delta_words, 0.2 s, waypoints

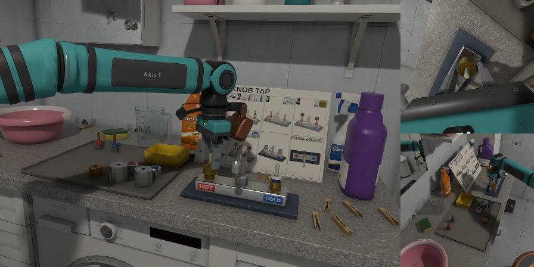R 40 289 784, 0 100 1, -42 -1 91, 47. Camera 381, 1 26 97, 100 -4 0

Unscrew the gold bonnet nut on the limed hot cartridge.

R left 1 up 1 cw 11
